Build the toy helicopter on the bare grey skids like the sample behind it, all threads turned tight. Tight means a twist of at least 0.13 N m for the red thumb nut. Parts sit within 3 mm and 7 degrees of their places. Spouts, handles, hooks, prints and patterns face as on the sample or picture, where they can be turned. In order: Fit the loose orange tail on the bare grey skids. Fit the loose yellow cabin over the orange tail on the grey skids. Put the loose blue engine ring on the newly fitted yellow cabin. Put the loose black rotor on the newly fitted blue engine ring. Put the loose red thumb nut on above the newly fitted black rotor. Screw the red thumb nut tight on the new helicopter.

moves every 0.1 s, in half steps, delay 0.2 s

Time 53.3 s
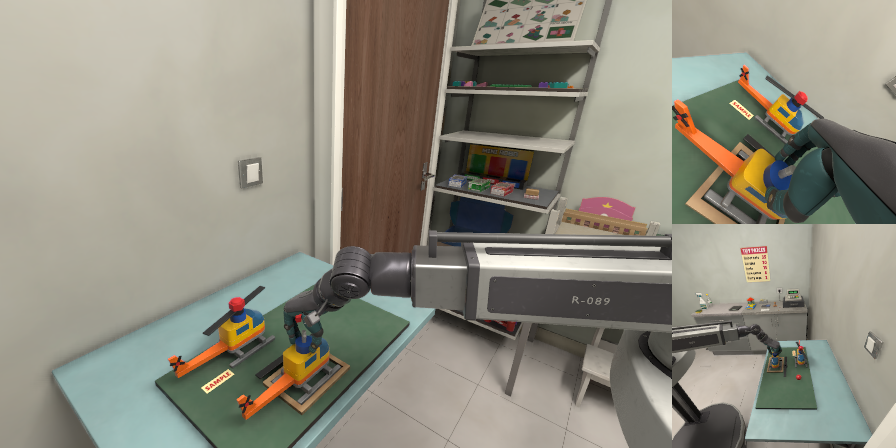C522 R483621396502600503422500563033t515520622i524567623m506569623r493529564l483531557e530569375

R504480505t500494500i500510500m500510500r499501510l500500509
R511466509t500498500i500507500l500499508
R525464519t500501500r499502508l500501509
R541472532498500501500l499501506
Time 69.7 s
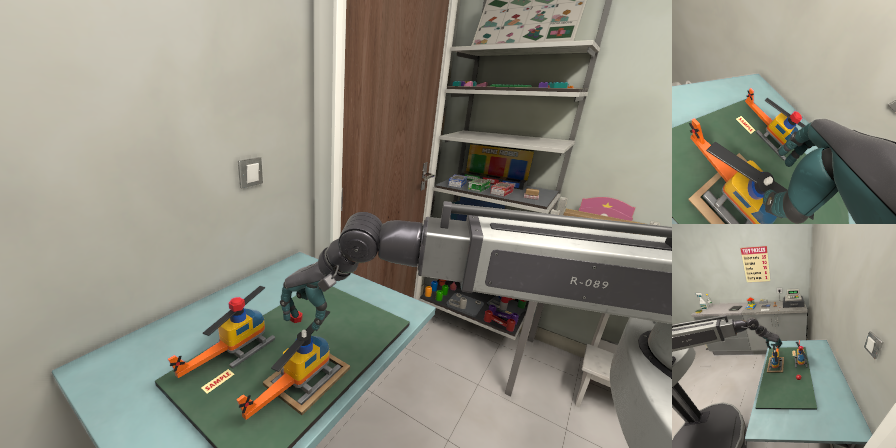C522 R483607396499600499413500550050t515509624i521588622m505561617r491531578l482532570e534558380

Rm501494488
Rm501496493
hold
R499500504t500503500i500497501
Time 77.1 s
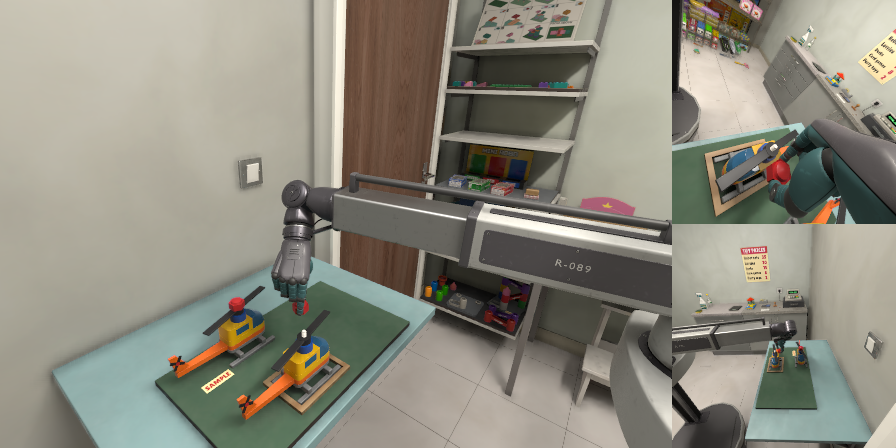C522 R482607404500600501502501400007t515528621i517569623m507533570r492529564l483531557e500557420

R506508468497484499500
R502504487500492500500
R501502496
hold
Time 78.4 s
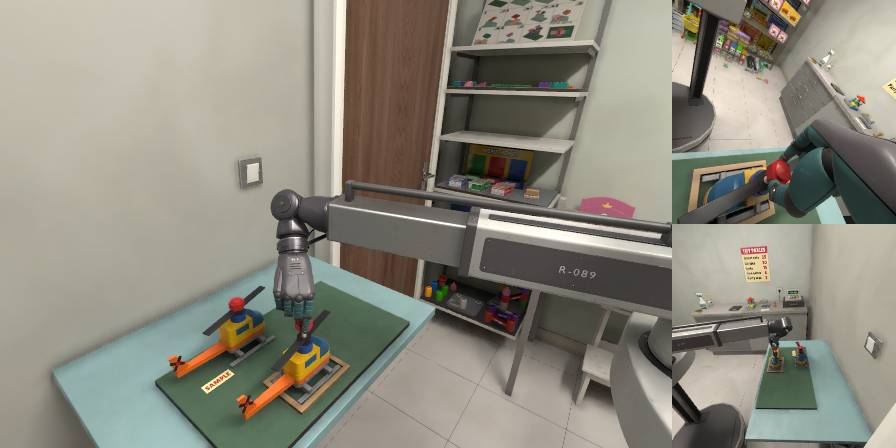C522 R484608396500600498516498401007t516528621i517569623m507533570r492529564l483531557e498559414

R501508502496500501500
R501508502
R501508502
R499510503
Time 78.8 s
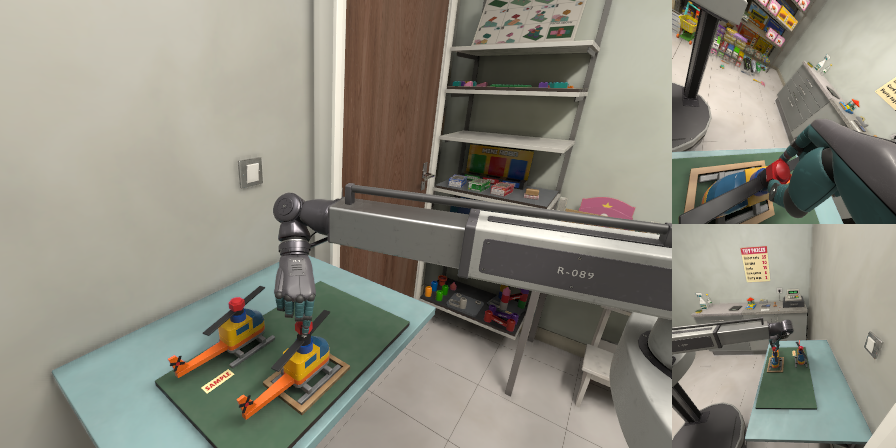C522 R484610396499600494516495401007t516528621i517569623m507533570r492529564l483531556e499561415

R499510503
R501510502
R501514502
R499500503
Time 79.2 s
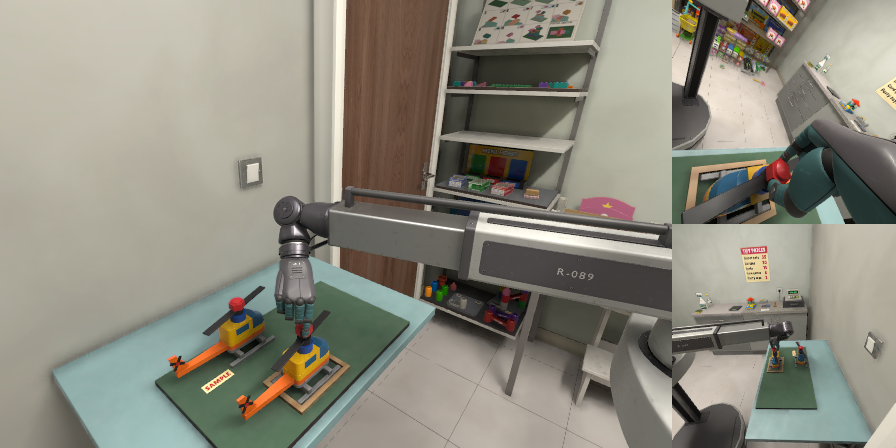C522 R484612397498600495516495401007t516529621i517569623m507533570r492529564l483531556e499562415

hold
Rt503517495
R501500502
hold
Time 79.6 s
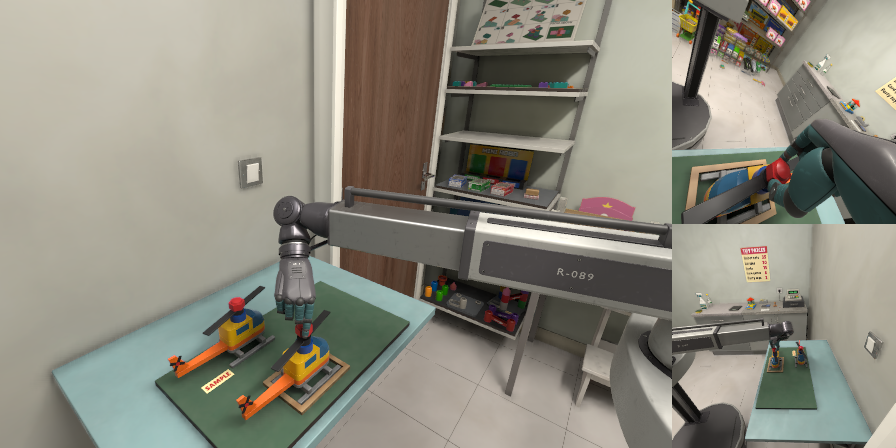C522 R484612397499600495516495401007t516529621i517569623m507533570r492529564l483531556e499562415

hold
R501502502
R501506502
R501508502
R501500502
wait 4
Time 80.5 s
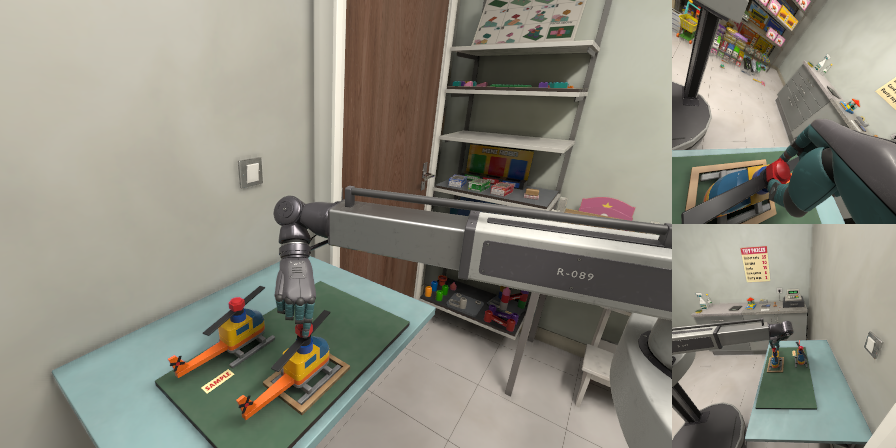C522 R484611397499600495516495401007t516529621i517569623m507533570r492529564l483531556e499562415

hold
R501500502500504500500
R501500502499520498500
R501502502499540498500
R501502502499562496500
R501500502499578496500
R501500502499590496500
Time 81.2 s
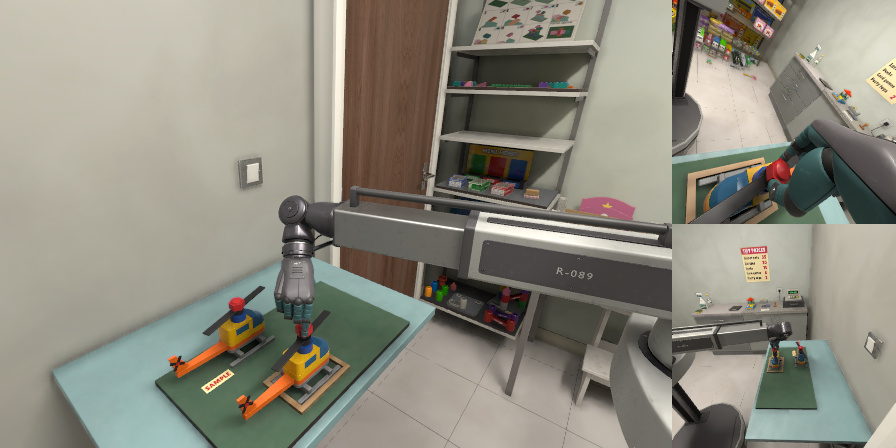C522 R484612397499600495496495400007t516529621i517569623m507533570r492529564l483531556e506562416

R501502502501598496500
R501502502501600496500
R501500502499600498500
R501500502499600498500
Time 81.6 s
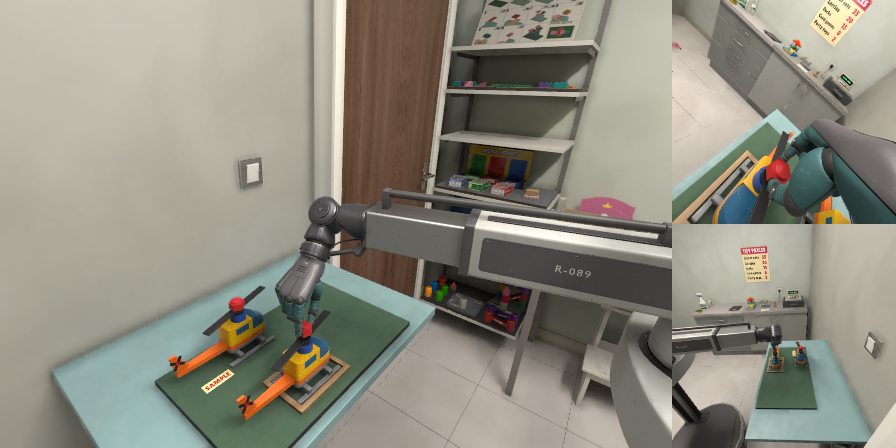C522 R484612397500600496435497424007t517529621i517569623m507533570r492529564l483531556e523562409

R501502502501600497500
R500500500501600497500
R500500500501600497500
R500502500501600497500
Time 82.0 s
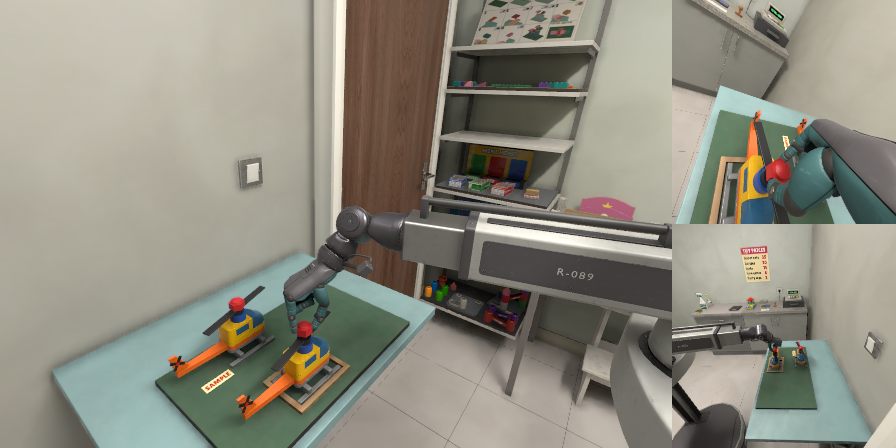C522 R484612397500600495401500487007t517529622i517569623m507533570r492529564l483531556e535561394

R500502500503600497500
R500500500503600497500
R498500501501600497500
R498502501501600497500
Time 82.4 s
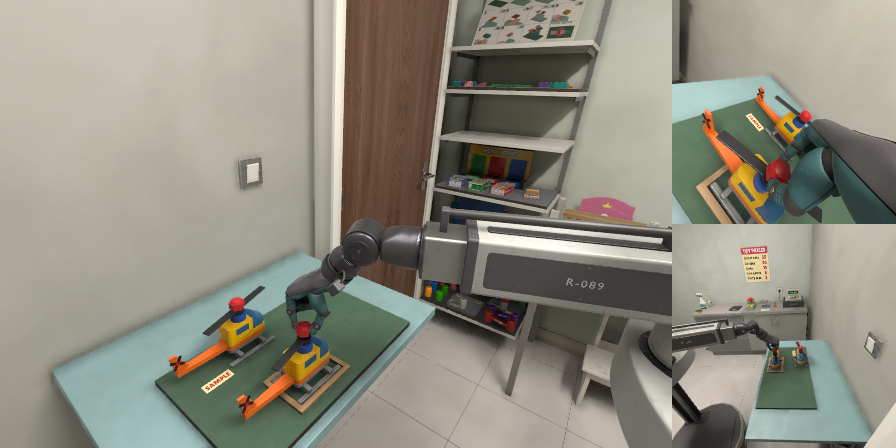C522 R484612396499600496418502557007t517529622i517569623m507533570r492529564l483531556e532561377

R498502501501600496500
R499502503501602496500
R499502503501600496500
R499502503501600496500
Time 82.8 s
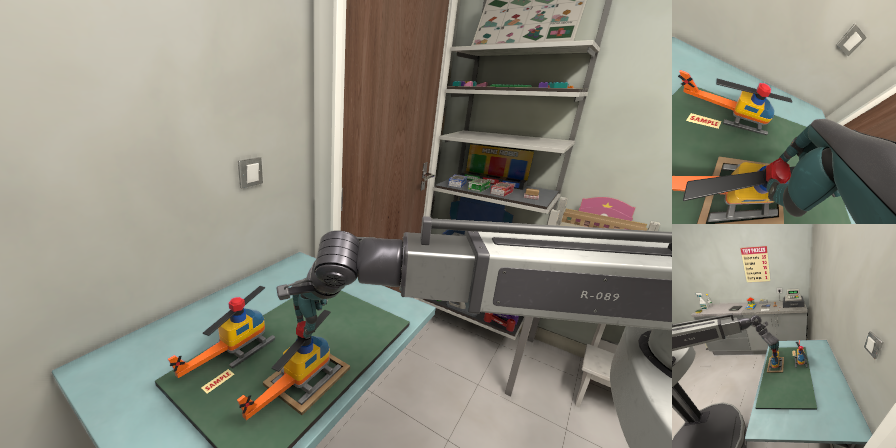C522 R484612396498600497477503597007t517528622i517569623m507533570r492529564l483531556e517561367

R499502503501598496500
R499502503501590496500
R499502503499578496500
R499502503499562496500
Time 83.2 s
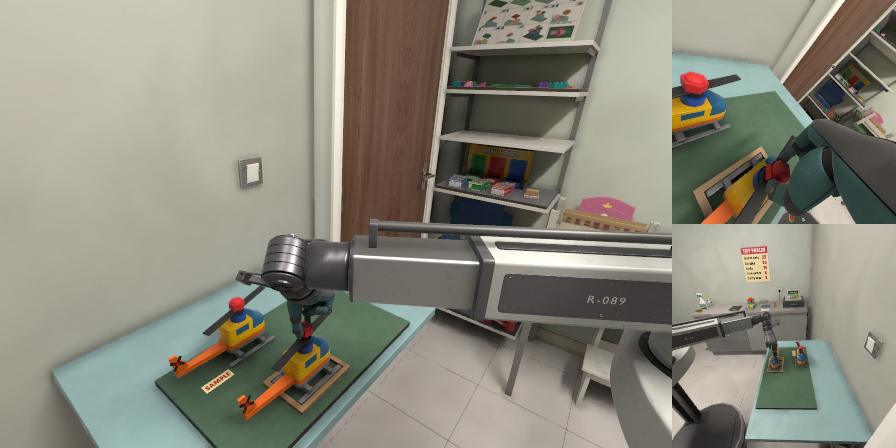C522 R484612396498600499547501588007t517528622i517568623m507533570r492529564l483531556e498561368

R499502503499542498500
R499502503499522498500
R501502502499508498500
hold
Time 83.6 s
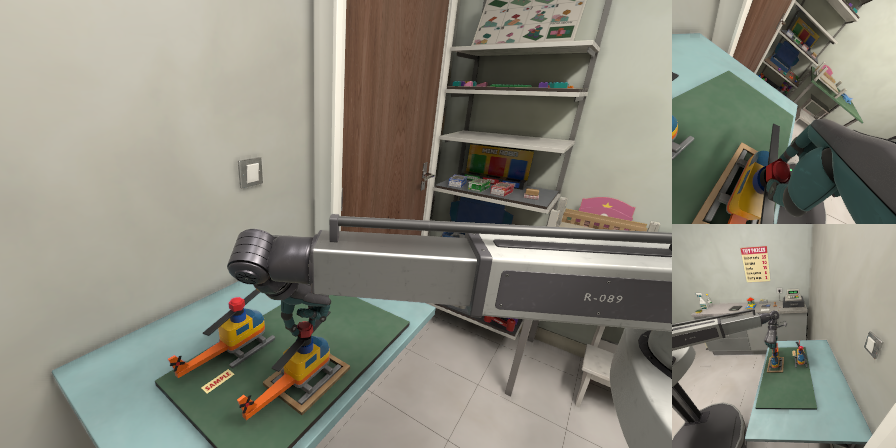C522 R484612396499600500577501564007t517528622i517568623m507533570r492529564l483531556e490561372

hold
hold
R501500502500500500500
hold
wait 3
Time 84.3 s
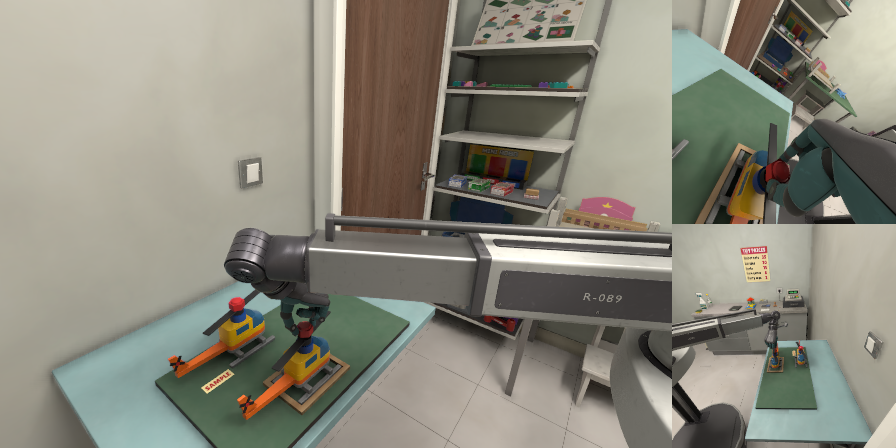C522 R484612396500600500578500562007t517528622i517568623m507533570r492529564l483531556e489561372

hold
Rt501518494i501482496
hold
Rt500513496i500487497
Rt500504499i501496499r500500499
R499502503497498499500t500499500i501500500r500500501
R499500503497496499500i501501500r499500500
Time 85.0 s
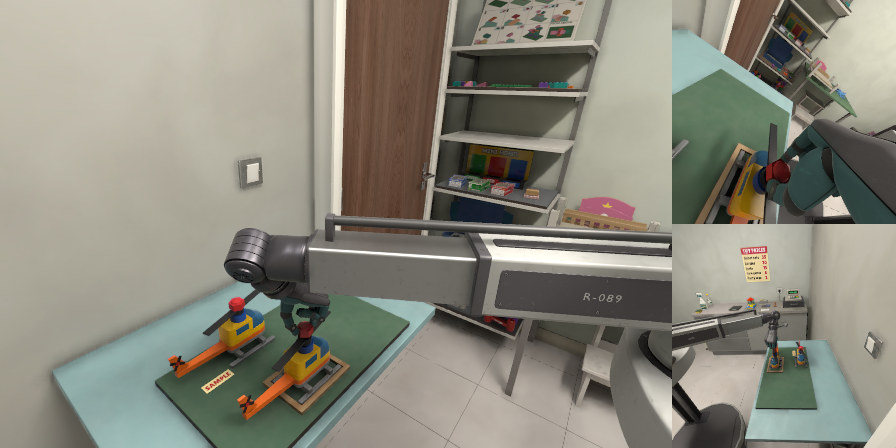C522 R484612396500600500578500562008t517528622i515569623m507533570r493529564l483531556e489561372

R499500503499494498500t500499500r500500499
R501500502499492498500t500499500i501501500r500500499
R501500502499486498500t500496500i501503500
R501500502500470500500t499491500i501506500m500501506r500500503l500499504
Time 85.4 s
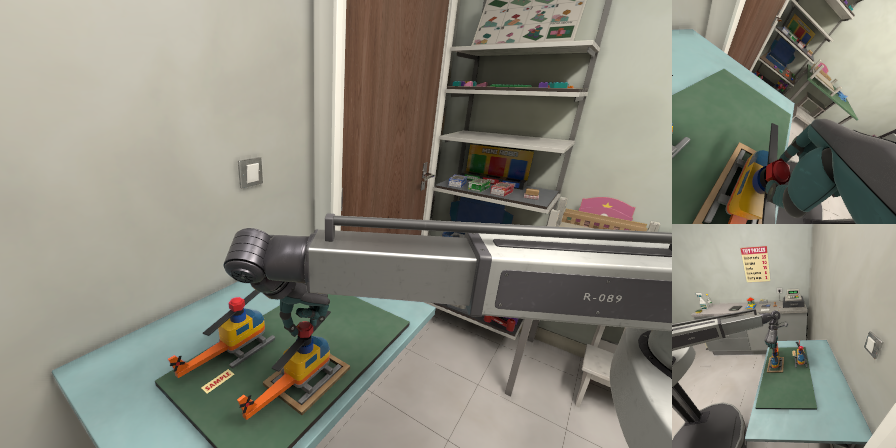C522 R484612396501600499576500566010t518526622i516571623m507533570r493529565l483531557e489561372

R499500503500450500500t498493500i499506500m500502509r499500503l499500508
R501500504498430501500t498496500i498503500m500502509r499501509l499500506
R501500504499414503500i498500500m500502508l499502506
R501498502499402503500m500502507l500502507
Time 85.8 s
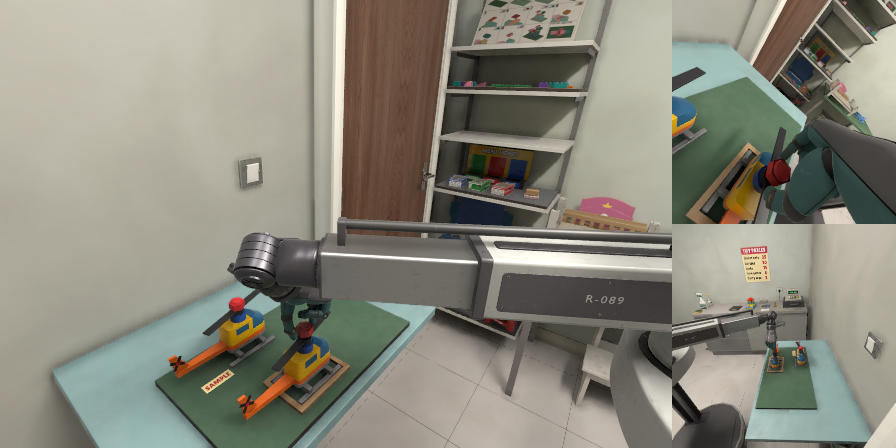C522 R484612396502600499549500587022t516519622i516577623m507534578r492529570l482530562e497561368

R501498502501394502500m500501503r499502505l500502507
R501498502501392502500m499501503r500501503l500500504
R503500501499392503500m499501502r500501502l500501502
R501500504499390503500l500500502
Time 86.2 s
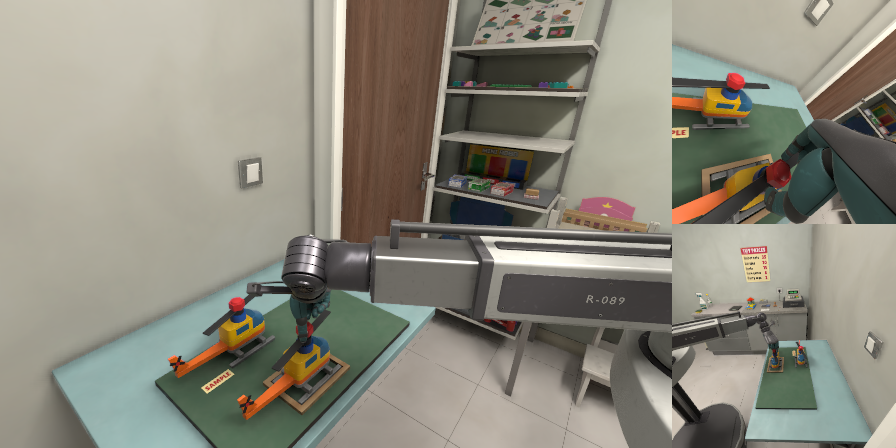C522 R484612396503600499476501597022t515519622i515576623m507536583r491531577l482532569e517561367

R501500504499390503500m500500502
R501498504497392503500
R500498506497392503500
R500500506499392503500m500500501
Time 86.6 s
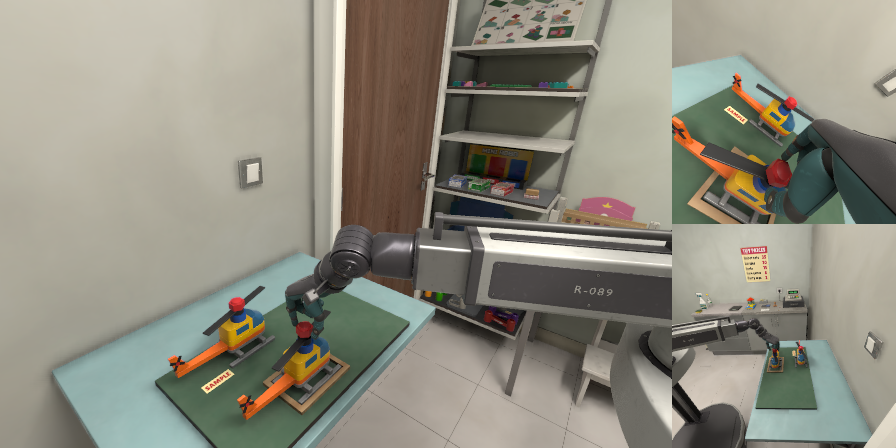C522 R484612396503600500414503550022t515519622i515576623m506536586r492531578l482532571e533561379

R499500504497392503500
R499500503496392501500
R498498505496390501500
R497498503496392501500
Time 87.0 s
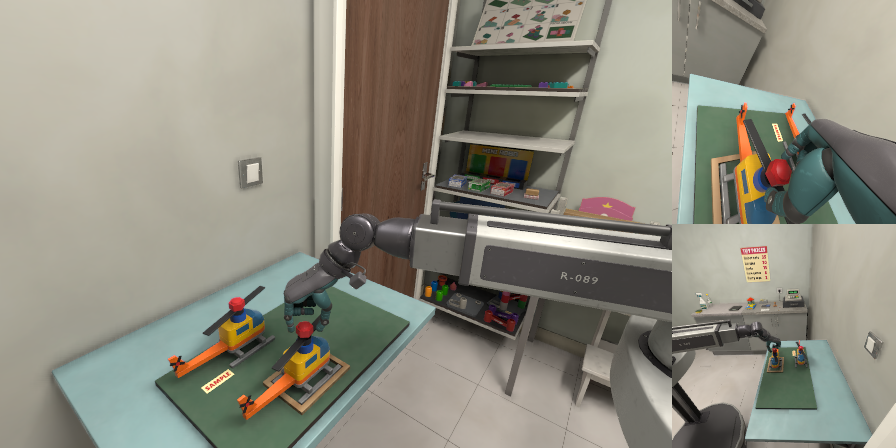C522 R484612396502600502404502473022t515519622i515576623m506536587r492531578l482532571e532561397

R499500503496390501500
R499500503496390501500
R499500503497392499500
R499500503497402499500
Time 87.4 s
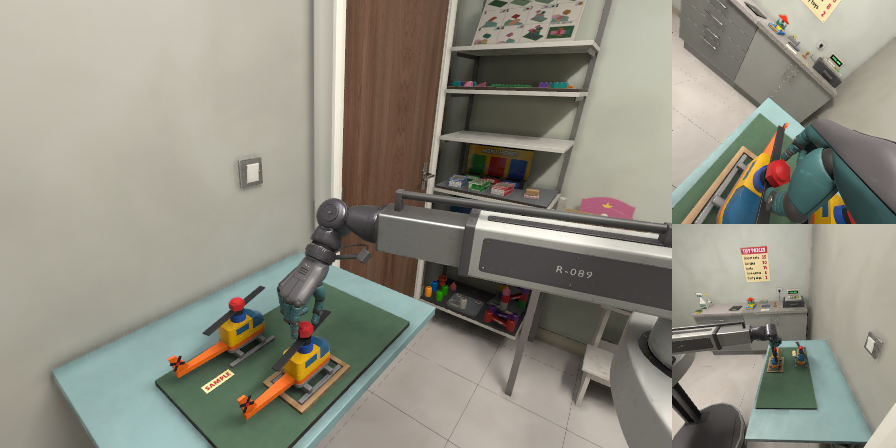C522 R484612396499600501452500412022t515519622i515576623m506536587r492531578l482532571e517561411

R499498503497416499500
R499498503499438498500
R499498503499456498500
R500500500499478498500
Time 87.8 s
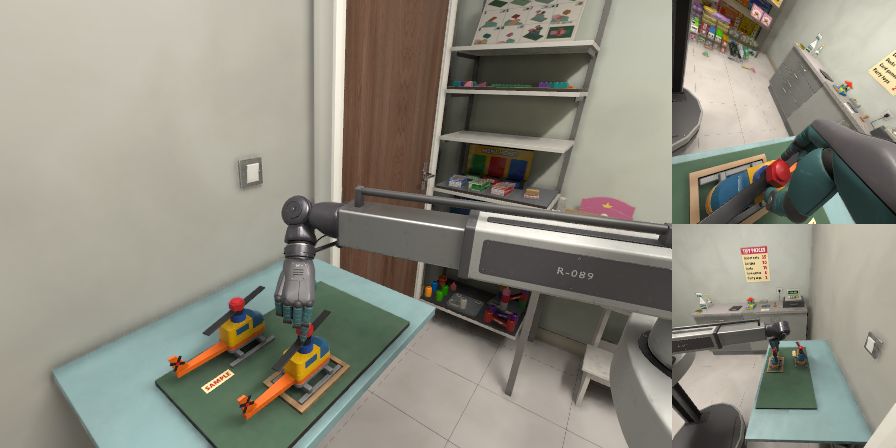C522 R484612397498600500511500401022t515519622i515576623m506536587r492531578l482532571e500561413

hold
hold
hold
hold
Rt500502500i500499500
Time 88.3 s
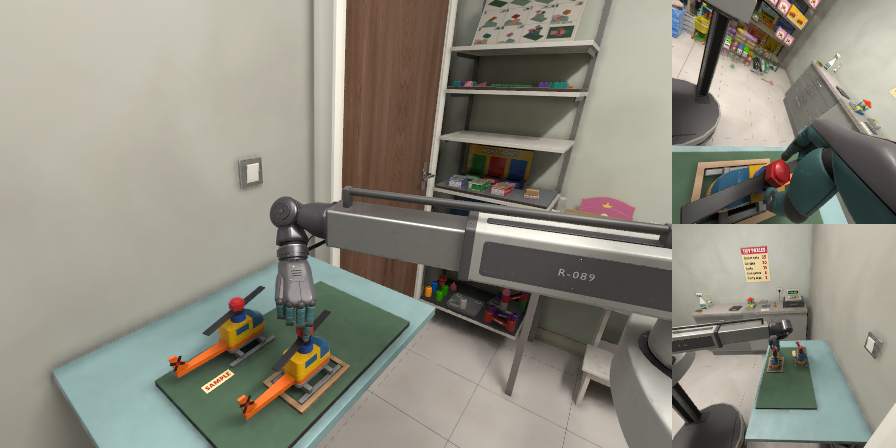C522 R484612396499600500521500402022t515519622i515576623m506536587r492531578l482532571e497561413

R499498503499502498500t500505500i500496500
R499498504499504498500
R501500504497506499500t500505500i500496500
R501500502498510501500t500504500i500496500
R500500500500516500500t500504500i500496500
R501498502500530500500t500504500i500496500
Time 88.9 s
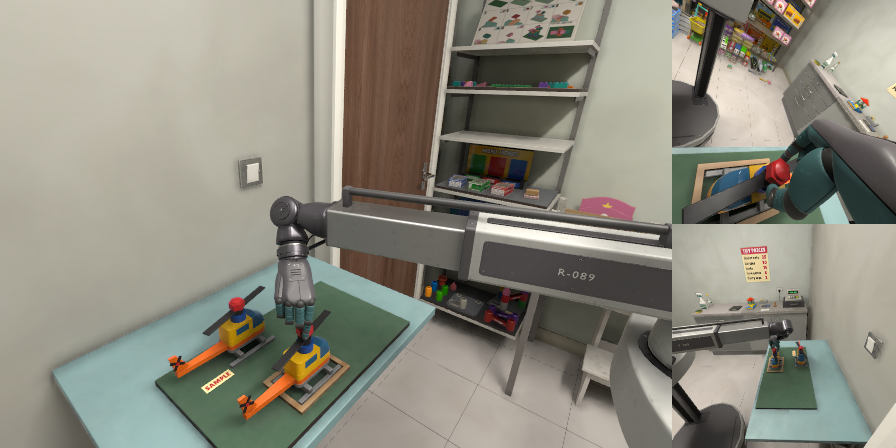C522 R484612397500600499518499402015t515524622i515572623m506536587r492531578l482532571e498562414

R501500502499544498500t500501500
R501500502500562500500t500504499i500496500m500500499l501500499
R501500502500578500500t501509497i501491498m500499496r500499496l501500497
R501500502500590500500t501513496i501488498m500498496l502499496
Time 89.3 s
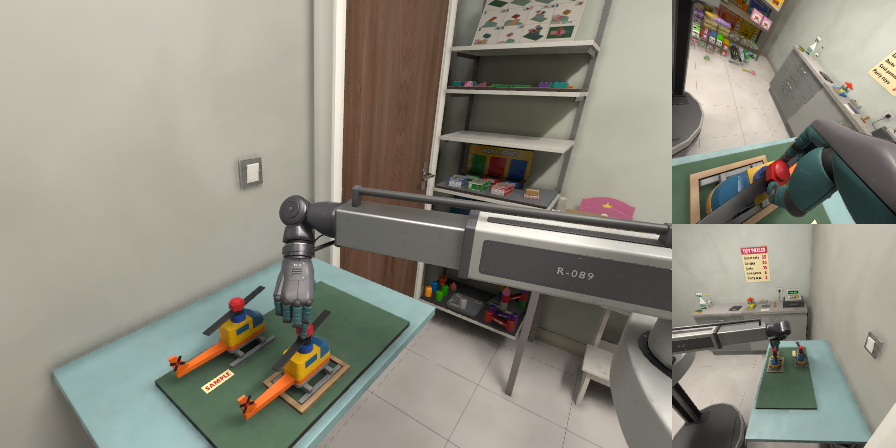C522 R484612396501600499492499400012t515526622i515569623m506536587r492531578l482532571e506562414

R501500502500596500500t501512496m500498496r500499496l502499496
R501500502500598500500t501513497i501487498m500498496r500499496l502500496
R501500502500600500500i502487498m500498496r500499496l502500496
R501500502503598501500m500499496r500499496l501499496
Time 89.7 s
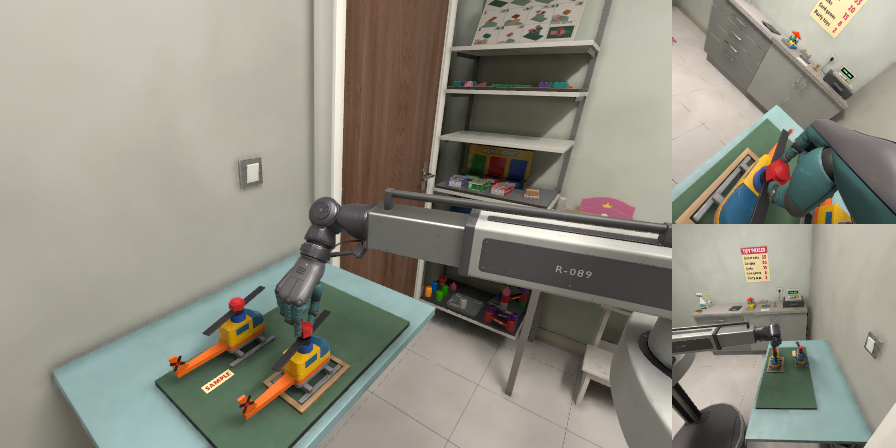C522 R484612397501600499432500427009t515527622i515568623m506534583r492530574l483531566e524562407

R501500502503598501500m501499496r500499496l501499496
R501500502503598501500t502513496m501499496r500499496l500499496
R500500500502598499500m500499496r500499496
R500500500502598499500m500499496r500499496l500500498
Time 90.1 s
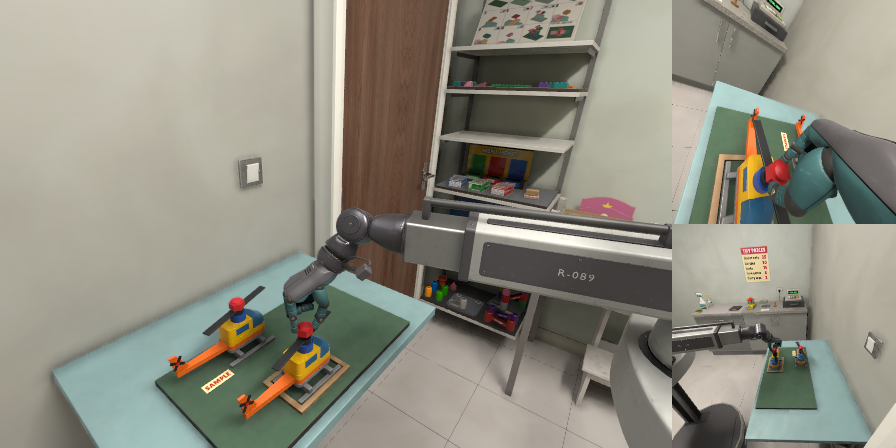C522 R484612397501600498400501490008t515527622i515568623m507533578r492529570l484530561e534561392

R500500500502600499500
R498500501504600499500i501488498m500500496r500500497l500501499
R498500501504600499500
R498500501504598499500
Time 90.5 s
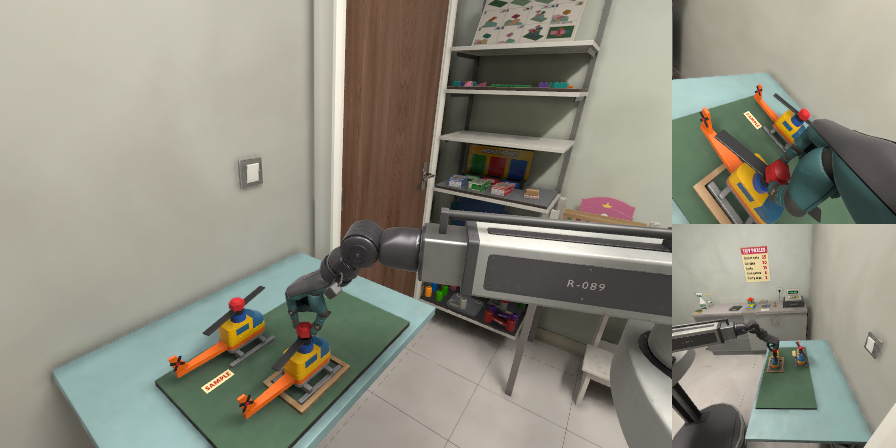C522 R484612397501600498419502559008t515527622i515568623m507532574r492528567l483530558e531561376

R498500501503600497500t502513496m500500498r500501498
R498500501501602497500
R499500503501600497500
R499500503501600497500
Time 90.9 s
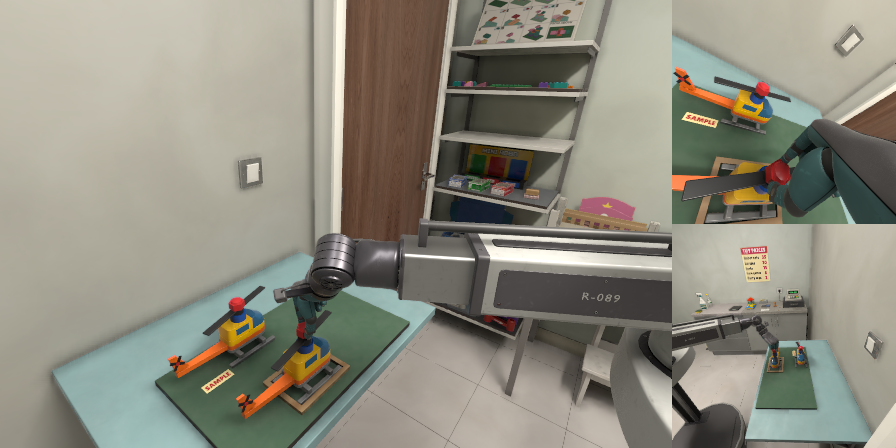C522 R484612396500600499479501598008t515527622i515568623m507532571r492528565l483531557e516561366

R499500503501598497500
R498500501501588496500
R498500501501576496500
R497500503501560496500
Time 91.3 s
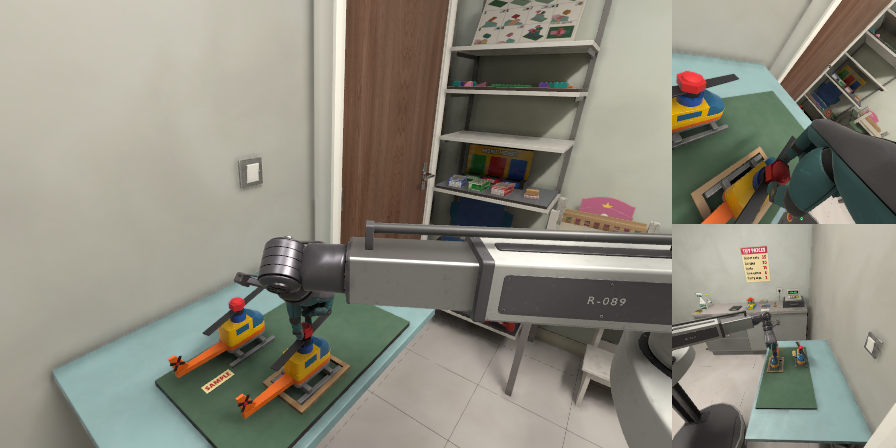C522 R484612396499600500548500588008t515527622i515568623m507532570r492529565l483531557e497562368

R499500503499542498500
R499500503499522498500
R499500503499508498500
hold
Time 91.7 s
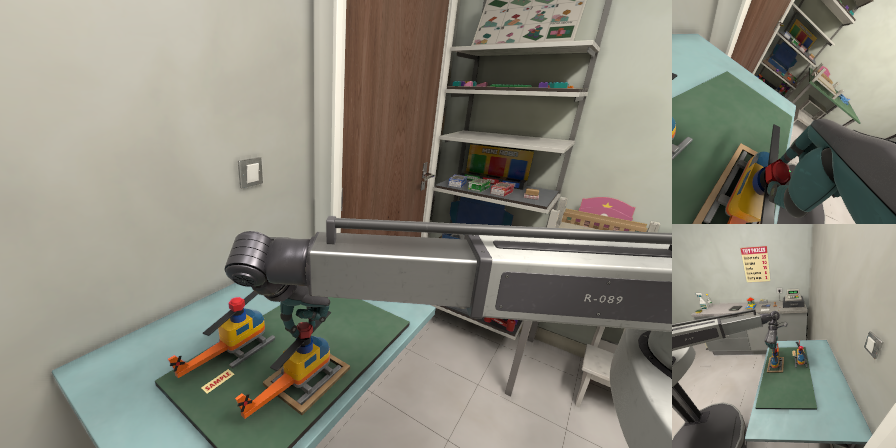C522 R484612396501600501578499563008t515527622i515568623m507532570r492529565l483531557e489562372

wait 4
R499502504
hold
hold
Rt501510497i501491498l501500500
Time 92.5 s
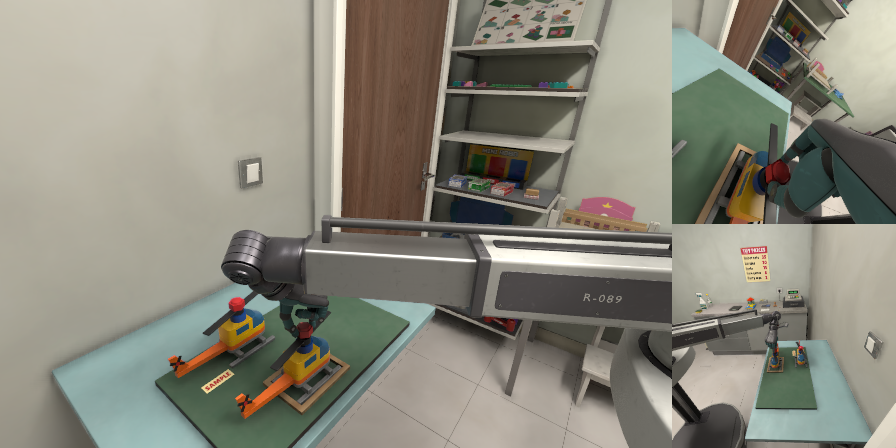C522 R484612396502600500579498562008t515527622i515568623m507532570r492529565l483531557e488562372

R499500503500498500500t500503499i500497499l501500500
R499500503498496501500t500499500i500501500r499500500l499500500
R501500502498496501500r500500501l499500500
R501500504500494500500t500499500r501500500
R501500504500486500500t500499500i501500500r501500500l501500500
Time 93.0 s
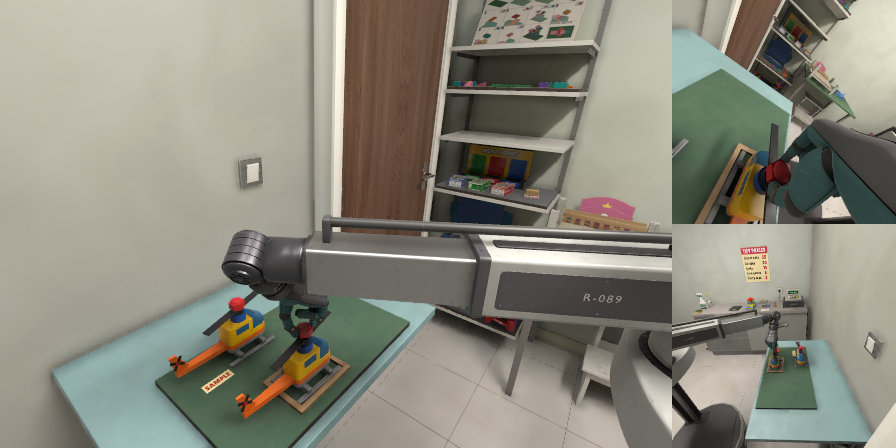C522 R484612396501600500577499563010t515526622i515570623m507532570r492529565l482531557e489562372

R501500502500470500500t500497500i500502500
R501500502498452501500t501493500i500506500m500500504r499500504l501500504
R501500502498432501500i500506500m500502511l500500505
R501500504498414501500t500496500i500504500m500502508l500501509
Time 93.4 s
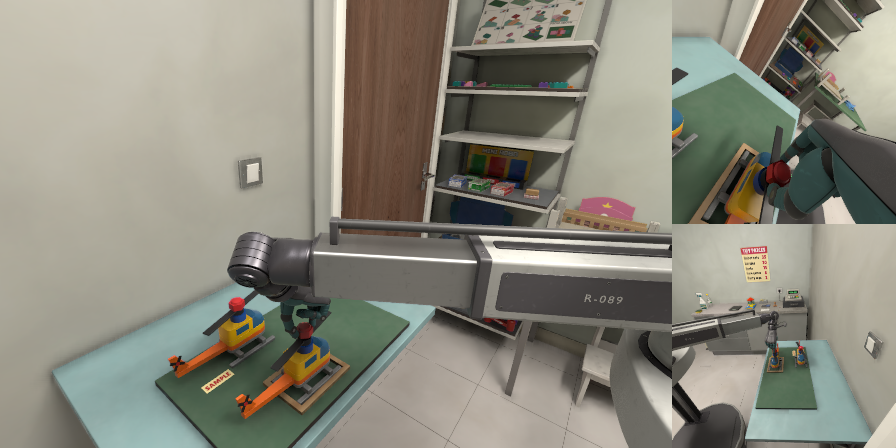C522 R484613396501600500562500578014t515523622i515572623m507532570r493529566l483531557e493562369

R501498502500404500500m500501505r499502508l500500505
R501498502501394502500m499501506l500500506
R501500502499392503500r499502506l500500505
R503500503499390503500m500501505
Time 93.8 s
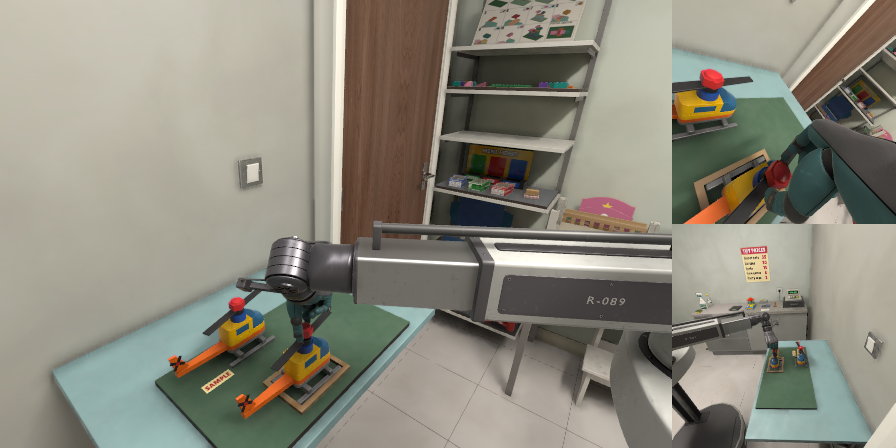C522 R484612396502600499498501600021t515519622i515576623m507534580r492530574l483531565e512561366

R501500504499390503500m500501503r500501502
R501498504499390503500m500501502r500500501l500501502
R501498504497392503500m500501502
R501500504497392503500m500501502
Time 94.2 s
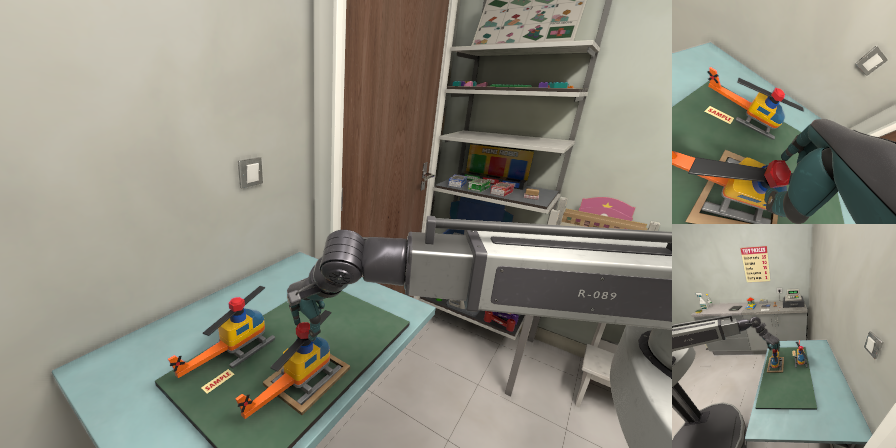C522 R484613396503600500426502567022t515519622i515576623m507535585r491531578l482531569e530561375

R499500504497392503500m500501502l500501501
R498500505497392503500l500501501
R498500505497392503500
R499500504496390501500
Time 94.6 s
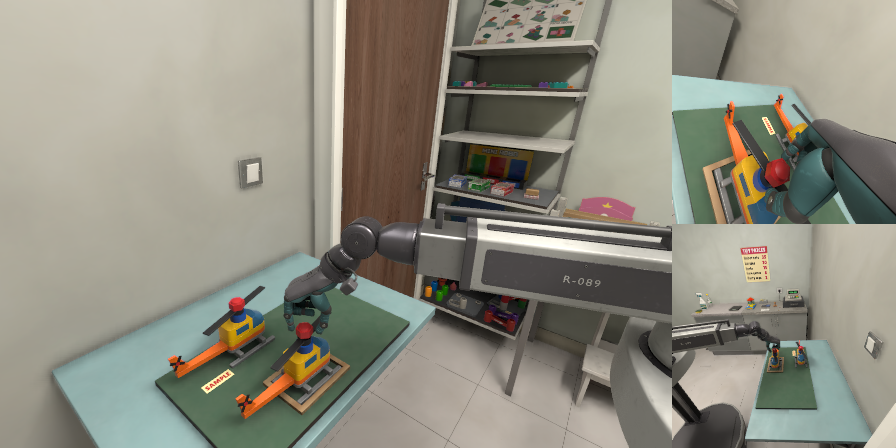C522 R484613397502600501400502495022t515519622i515576623m507536587r491531578l482532570e534561392

R499498503496390501500
R499498503496388501500
R499500503497390499500
R499500503497392499500
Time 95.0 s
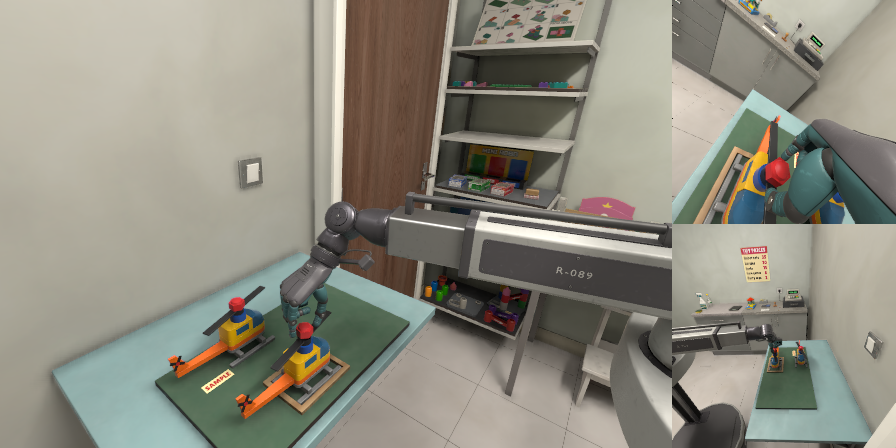C522 R484612397500600501435500424022t515519622i515576623m507536587r491531578l482532570e522562408

R498500501497400499500
R498500501497414499500
R498498501497434499500
R499498503499454498500
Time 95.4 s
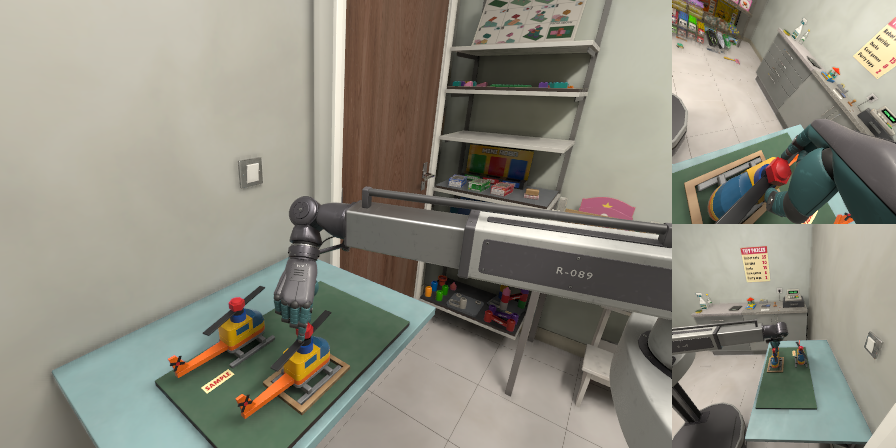C522 R484613397499600500501500400022t515519622i515576623m507536587r491531578l482532570e503562414

R501498502499476498500
hold
hold
hold
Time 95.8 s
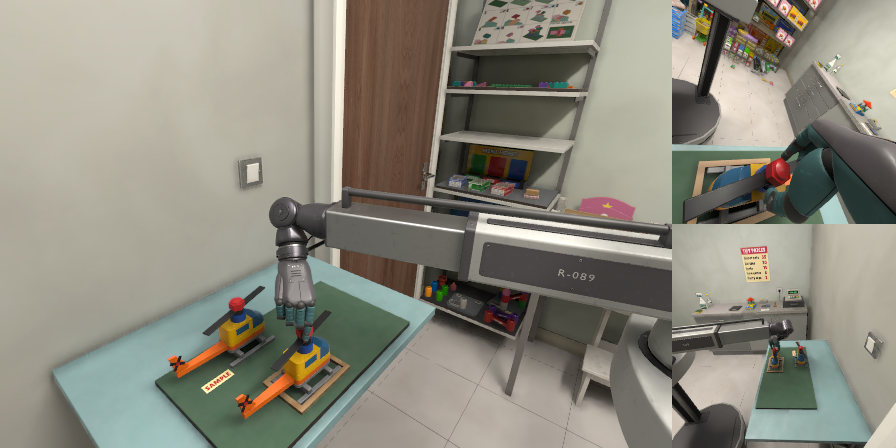C522 R484612397499600499522499403022t515519622i515576623m507536587r491531578l482532570e497562413

Rt500504500i500497500
R499500503499502498500t500505500i500495500
R501500502499504498500t500505500i500495500
R501500502500506500500t500504500i500495500
R501500502500510500500t500504500i500495500
R501500502500516500500t500504500i500499500
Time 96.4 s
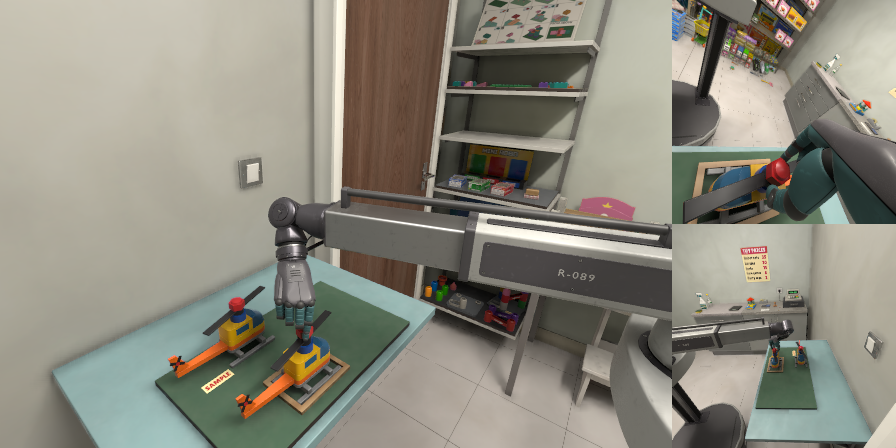C522 R484612397500600499520499402015t515523622i515572623m507536587r491531578l482532570e497562413

R501500502499530498500t500504500
R499500503500546500500t500505500
R499500503500562500500t500502499i500494499
R501500502500576500500t501506498i501488498m500500498r500499497l501500499
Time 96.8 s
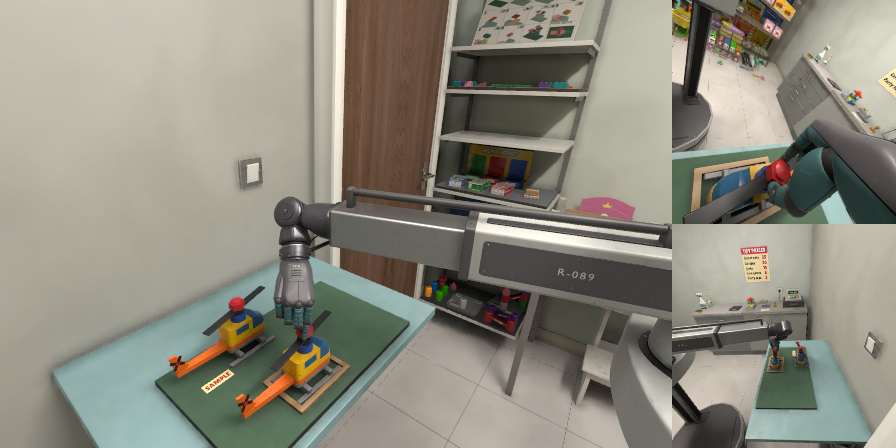C522 R484612397501600499503499400011t515527622i515571623m507536587r491531578l482532570e503562414

R501500502500588500500t501510496i502484497m500498496r500499496l501499496
R501500502500596500500t501512496m500498496r500499496l502499496
R501500504500598500500t501513496m500498496r500499496l502499496
R501500504500598500500m500498496r500499496l502500496
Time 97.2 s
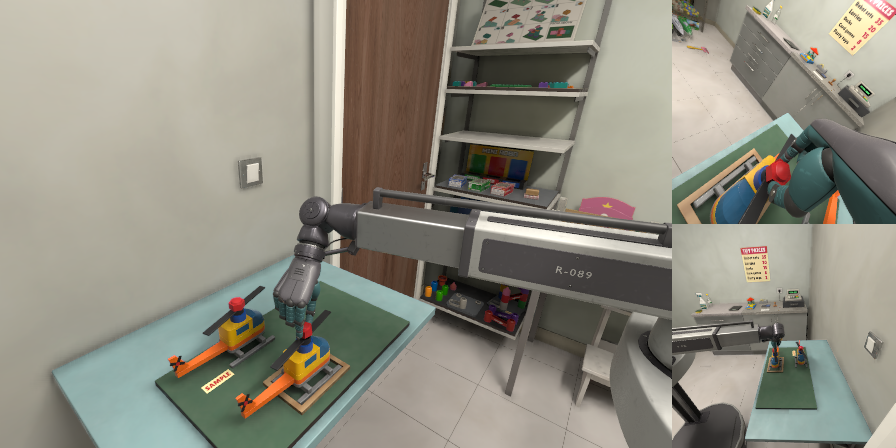C522 R484613397501600499447500415010t515527622i515568623m507535585r491531576l482532567e519562410

R501500502503598501500m500498496r500499496l501499496
R502500499503600501500m500499496r500499496l501499496
R502500499502600499500t501512497m500499496r500499496l500499496
R500500500502600499500m500499496r500499496
